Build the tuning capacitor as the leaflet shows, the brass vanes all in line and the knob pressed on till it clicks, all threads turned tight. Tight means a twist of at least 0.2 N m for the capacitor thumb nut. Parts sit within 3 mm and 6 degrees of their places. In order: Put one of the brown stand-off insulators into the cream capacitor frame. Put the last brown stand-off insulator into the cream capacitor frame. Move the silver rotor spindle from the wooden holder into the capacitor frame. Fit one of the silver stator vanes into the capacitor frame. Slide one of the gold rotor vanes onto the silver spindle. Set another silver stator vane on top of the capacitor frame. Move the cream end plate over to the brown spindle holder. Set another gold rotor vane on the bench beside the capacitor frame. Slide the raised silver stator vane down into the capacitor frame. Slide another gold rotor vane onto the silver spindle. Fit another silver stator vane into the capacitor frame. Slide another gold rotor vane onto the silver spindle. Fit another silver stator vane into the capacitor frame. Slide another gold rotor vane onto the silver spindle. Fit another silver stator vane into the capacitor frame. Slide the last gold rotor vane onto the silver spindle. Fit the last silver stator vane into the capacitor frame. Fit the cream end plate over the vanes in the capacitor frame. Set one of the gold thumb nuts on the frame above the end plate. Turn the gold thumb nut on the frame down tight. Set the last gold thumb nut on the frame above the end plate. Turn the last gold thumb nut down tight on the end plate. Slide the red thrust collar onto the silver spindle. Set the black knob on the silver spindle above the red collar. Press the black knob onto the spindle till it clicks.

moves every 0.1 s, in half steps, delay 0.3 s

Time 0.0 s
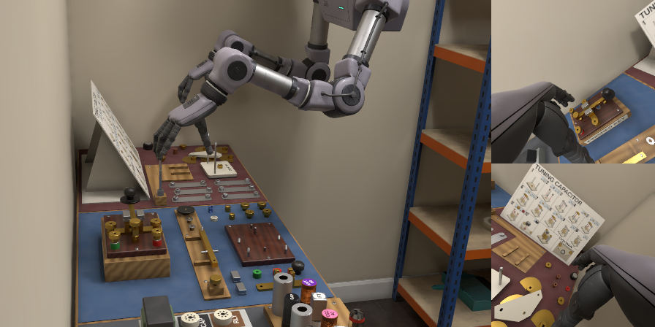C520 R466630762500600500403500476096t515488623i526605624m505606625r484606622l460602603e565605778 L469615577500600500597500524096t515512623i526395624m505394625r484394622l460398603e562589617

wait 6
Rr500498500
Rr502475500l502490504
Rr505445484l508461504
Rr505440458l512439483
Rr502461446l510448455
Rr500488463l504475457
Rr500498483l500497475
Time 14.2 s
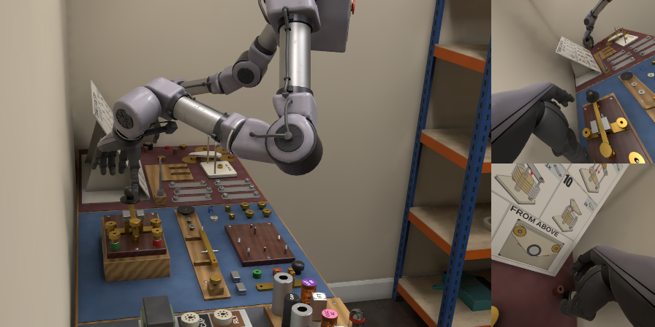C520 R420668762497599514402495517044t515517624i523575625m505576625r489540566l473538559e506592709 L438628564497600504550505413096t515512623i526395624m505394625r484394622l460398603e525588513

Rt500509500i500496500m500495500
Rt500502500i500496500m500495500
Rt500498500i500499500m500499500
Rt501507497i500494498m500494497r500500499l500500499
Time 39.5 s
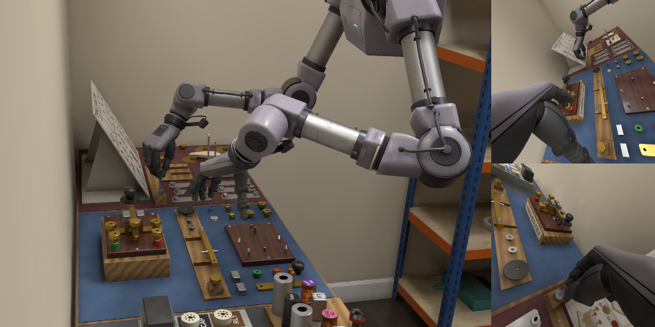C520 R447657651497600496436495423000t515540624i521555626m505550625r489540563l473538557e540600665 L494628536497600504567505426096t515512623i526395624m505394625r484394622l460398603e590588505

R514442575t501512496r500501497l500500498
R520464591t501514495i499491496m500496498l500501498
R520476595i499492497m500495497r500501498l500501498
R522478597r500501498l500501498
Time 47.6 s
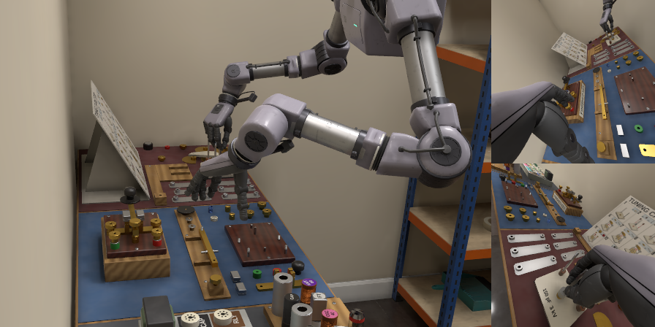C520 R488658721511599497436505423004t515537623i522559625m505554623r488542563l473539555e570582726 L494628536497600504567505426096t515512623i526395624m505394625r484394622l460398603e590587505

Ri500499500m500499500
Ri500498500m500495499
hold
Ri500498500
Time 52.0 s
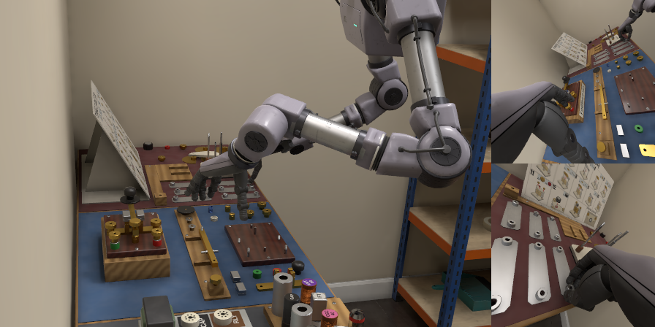C520 R509677698495600502410495543008t515534624i521558625m505556624r489540565l473538559e607597679 L494628536497600504567505426096t515512623i526395624m505394625r484394622l460398603e590588505

Rt503522492i499488496m500492497l500500498
R502500502t503519493i499490496m500494497r500500497l500500498
R500478502500498500500t502517494i499491497m500495497l500501498
R494450502500494500500t502514495i499492497m500496497r500501497l500501498
R479426508500482500500t502512496i499493497m500496498l500501498
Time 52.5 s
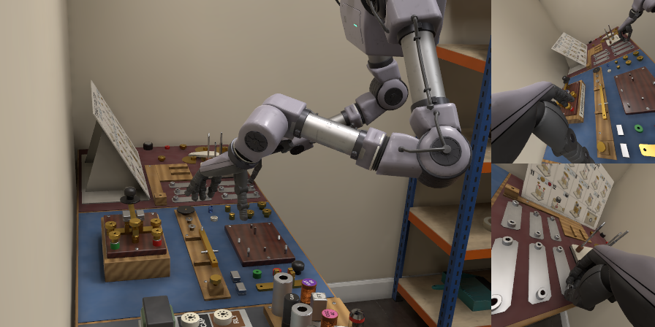C520 R509677698495600502410495543006t515535624i521557625m505556624r489540561l473538555e607597679 L494628536497600504567505426096t515512623i526395624m505394625r484394622l460398603e590588505

R463412511500466500500i499492497r500501498l500501498
R449412512500454500500t502514495i499490497m500495498r500501498
R439418513500446500500t502517494i499489496m500493497r500501499l500501499
R433422516500440500500t502518494i499488496r500501499l500501499
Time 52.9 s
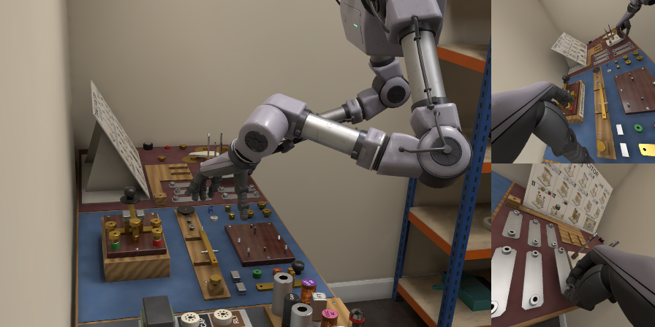C520 R507667699495600502407494537007t515535624i521558625m505556624r488541558l473538553e609595683 L494628536497600504567505426096t515512623i526395624m505394625r484394622l460398603e590587504

R435424517500440500500
R440432525500440500500t501517494i499489496
R447446533500440500500t501516494m500494497
R455464542500440498500t501514495i499490496m500495498
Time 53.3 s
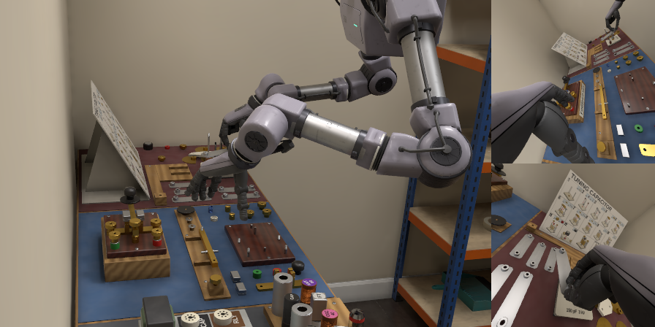C520 R495649702494600500400494498007t515535624i521558626m505556624r488542556l472540551e602590706 L494628536497600504567505426096t515512623i526395624m505394625r484394622l460398603e590587504

R464480549500442498500t501513495
R471496561498440500500t501513496i499491497
R478510568498442500500m500496498
R482516572500440500500t502515495m500495498
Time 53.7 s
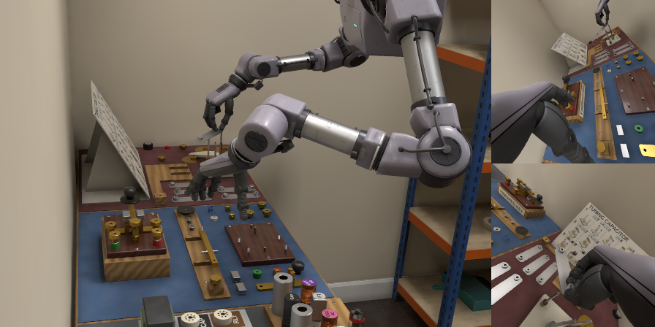C520 R483637708496600498412495454007t515535624i521558626m505556624r488543556l472540551e585574732 L494628536497600504567505426096t515512623i526395624m505394625r484394622l460398603e590587505

R485522565498442500500
R490528547498456500500
R496530524500476500500t502513496
R501526512502488498500
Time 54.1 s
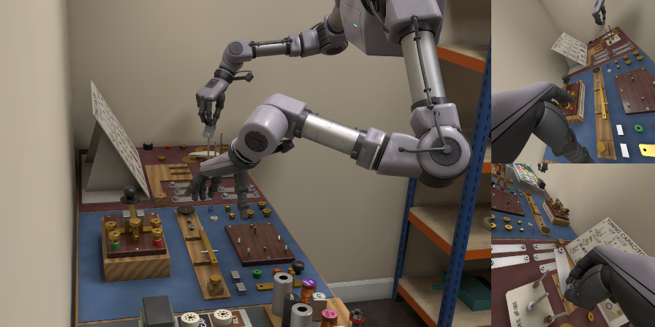C520 R478638723497600497441496420007t514535624i521557626m505556624r488543556l472540551e569570737 L494628536496600504567505426096t515512623i526395624m505394625r484394622l460398603e590587505

R500514504m500496499
R498506502500498500500t501512496
Ri499492497m500497499
R500500500t501511496
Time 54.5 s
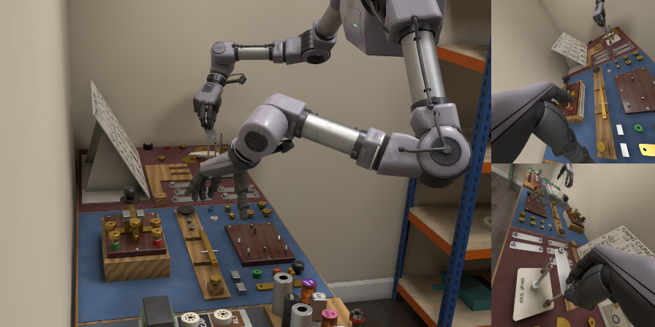C520 R477644730498600495461494408007t515535624i521557626m505556624r488543556l472540550e558576731 L494628536497600504567505426096t515512623i526395624m505394625r484394622l460398603e590588505

Rt501511497
Rt501510497i499493497
Rt502512496i499492497
hold
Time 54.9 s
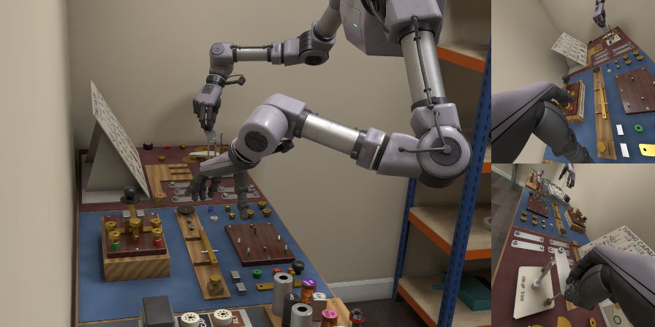C520 R477645730498600495462494408007t515535624i521557626m505556625r488543556l472540550e557576730 L494628536497600504567505426096t515512623i526395624m505394625r484394622l460398603e590587505

Rt502513496m500496498
Rt501514496i499491497
hold
hold
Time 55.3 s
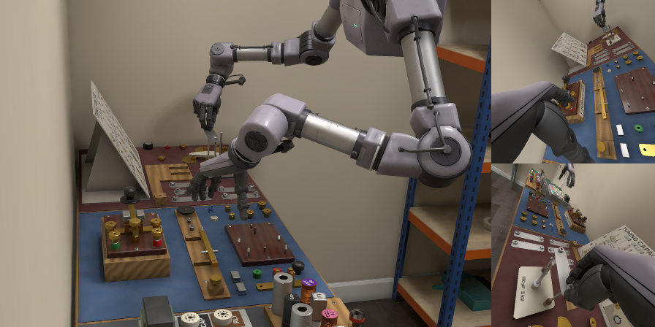C520 R477645730498600495461494408007t515535624i521557625m505556625r488543556l472540550e557576731 L494628536497600504567505426096t515512623i526395624m505394625r484394622l460398603e590587505

R498504498500498498500t502513496
R498510496500494494500t502512496i499492497
R498514496t502510496m500497498
R498516498t501510497m500497499
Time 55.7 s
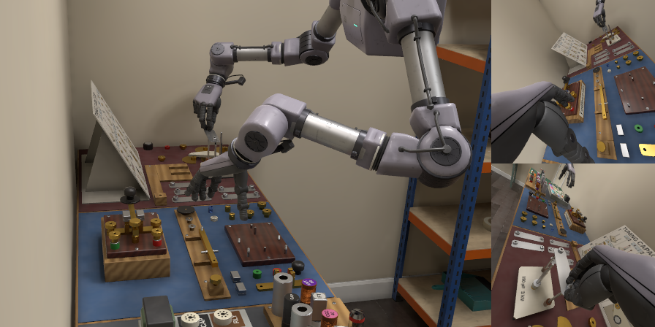C520 R477645730498600495461494408007t514535624i521558626m505556625r488543556l472540550e557576731 L494628536497600504567505426096t515512623i526395624m505394625r484394622l460398603e590587505

R500510500t501510497i499493498
Rt501515495i499492497m500496498
R500502500502498500500t502516495i499491497
R502502500t502515495i499492497
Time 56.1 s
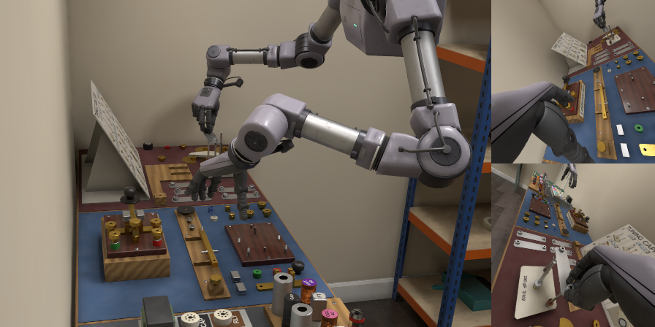C520 R476647729501600494464495407007t515534624i521557625m505556624r488543556l472540551e554579728 L494628536497600504567505426096t515512623i526395624m505394625r484394622l460398603e590587505

hold
Rt502514496m500497499
hold
R500500500504500502500
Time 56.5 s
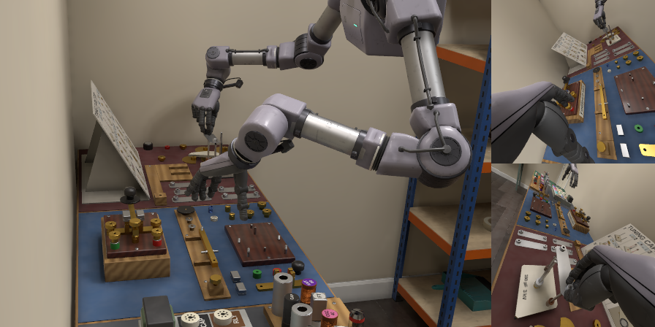C520 R476648729501600495464496407007t515534624i521557625m505556624r488543556l472540550e553579727 L494628536497600504567505426096t515512623i526395624m505394625r484394622l460398603e590588505

R500500498506500503500t501513496i499493498
R500500498506496501500t501511497i500494498m500498499
R500500500502494500500t501510497
R500502500500498500500t501509497i500495498m500499499
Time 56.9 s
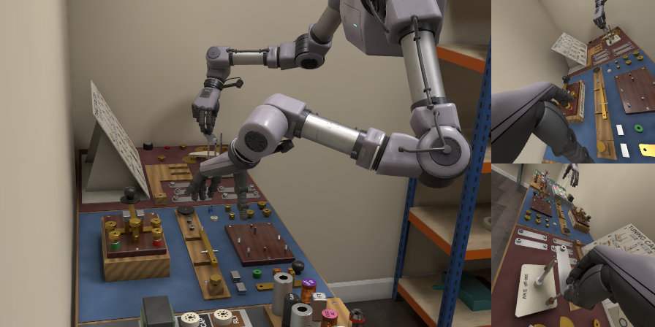C520 R476648729500600496464496407007t515534625i521557625m505556625r488543556l472540550e554579727 L494628536497600504567505426096t515512623i526395624m505394625r484394622l460398603e590587505

R502502500500504500500t501508497
R502500500502508500500t501508498l500500501
R500500500502510500500t501510497m500498499r500500501
R498500500500508500500t502514496i499491497m500495498
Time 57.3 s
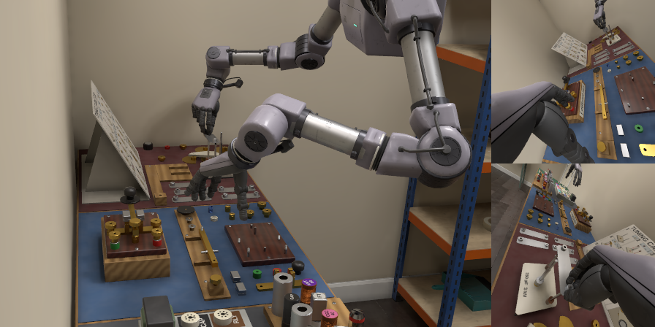C520 R476648729500600498466498406008t515534625i521557625m505556625r488543556l472540550e554579727 L494628536497600504567505426096t515512623i526395624m505394625r484394622l460398603e590587505

Rt502517494i499490496m500494497
R500498500500496502500
R500498500500492500500t502516495m500494498r500500499
R500500500500494500500l500500499
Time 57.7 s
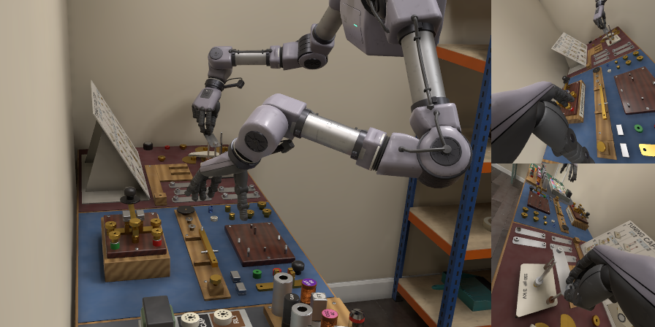C520 R477648729500600499461499408007t514535624i521557625m505557625r488543556l472540551e556579728 L494628536497600504567505426096t515512623i526395624m505394625r484394622l460398603e590587505

hold
R500500500
Rt503514495i499491497
Rt502512496i499492497m500496498
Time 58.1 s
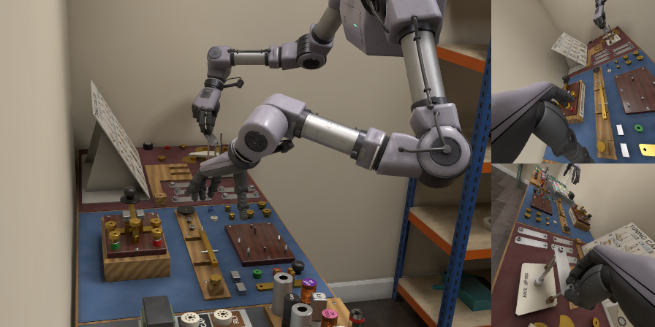C520 R476648729500600499464499407007t514535624i521557625m505556625r488543556l472540551e555579728 L494628536497600504567505426096t515512623i526395624m505394625r484394622l460398603e590587505

R500504500500498500500
R500510500t502511496
R500512500502502500500t502511497i499492498
R500510500502506500500
R500508500498502500500t502514496i499491497m500495498
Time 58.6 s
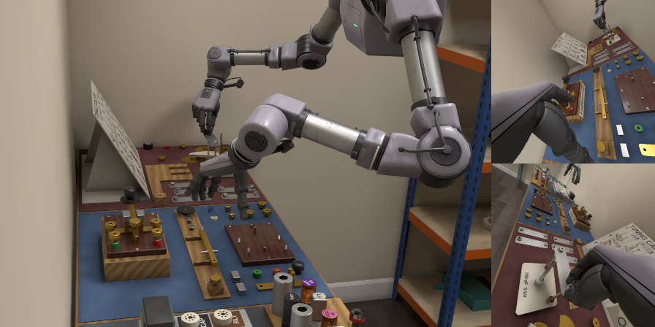C520 R477648729499600499464499407007t514535624i521557625m505556625r488542556l472540550e555579727 L494628536497600504567505426096t515512623i526395624m505394625r484394622l460398603e590587505

R500508500498498500500m500496498
Rt502512496i499492497
R500502500t502510497i500493497m500498499
Rt502509497
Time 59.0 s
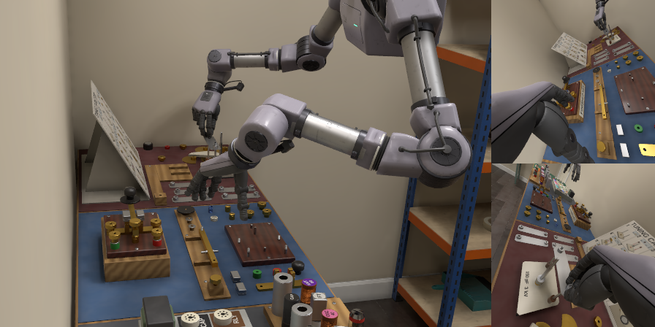C520 R477651729500600499463499407007t515535624i521557626m505556625r488542556l472540550e554580726 L494628536497600504567505426096t515512623i526395624m505394625r484394622l460398603e590587505

Ri500494498
R500502500t502510497i499493498m500497499
R500518500t502513496i499492497m500496498
R500536500t502514496i499491497m500495498
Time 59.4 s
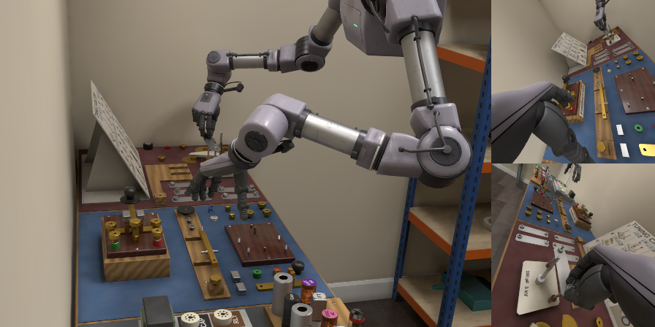C520 R477652729500600499464498407007t515535624i521557625m505557625r488542556l472540550e554581726 L494628536497600504567505426096t515512623i526395624m505394625r484394622l460398603e590587505

R500548500498500500500t502513496
R498554500
R500550500m500496498
R500542500t501511497
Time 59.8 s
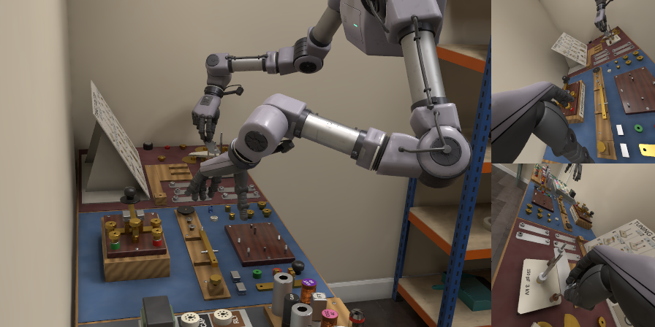C520 R477656729500600498464498407007t515535624i521557625m505557625r488542556l472540550e552582724 L494628536497600504567505426096t515512623i526395624m505394625r484394622l460398603e590588505

R498528502496500498500i499492497m500497499
R498516502492500497500t501510497
Ri500493497
R500502500t502509497
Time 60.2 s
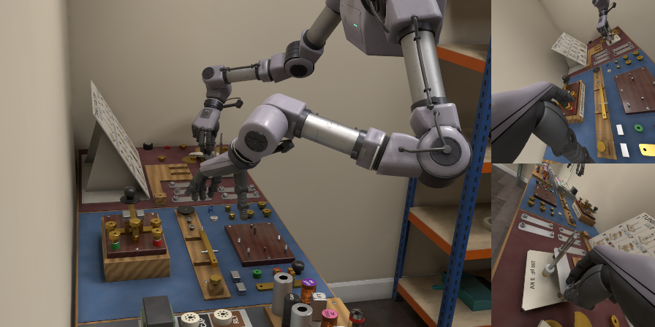C520 R477666729500600497464497407007t515535624i521557626m505556625r488542556l472540550e545584718 L494628536497600504567505426096t515512623i526395624m505394625r484394622l460398603e590588505

Ri500494498m500498499
hold
Rt501508498i500495498
Rt500503499i500498499m500499499
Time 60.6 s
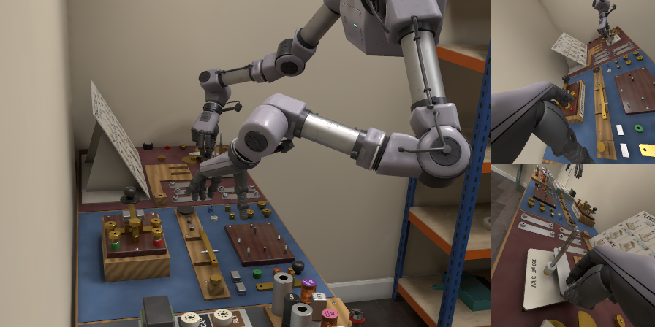C520 R477668730501600493464494407007t514534624i521557625m505556625r488542556l472540550e539583716 L494628536497600504567505426096t515512623i526395624m505394625r484394622l460398603e590588505

Rt500499500i500500499m500501500
hold
Rt500499500i500501500m500501500
Rt500499500m500501500
Rt500497500i500503500m500503500
Rt500493500i501507500m500508500r500499503l500499503
Rr500498506l500499504
R500498500t500497500r500498508l500499504
Rl500499505
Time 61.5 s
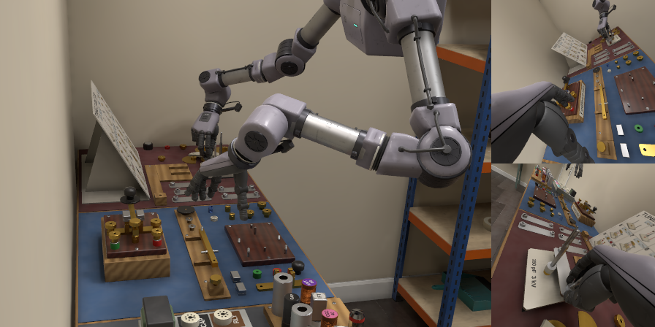C520 R476668730501600494464494407012t514532624i522559625m505559625r488542556l472540550e539583716 L494628536497600504567505426096t515512623i526395624m505394625r484394622l460398603e590587505

Rt501501500r500500504l500499504
Rl500499504
Rr500500502
Rt500501500
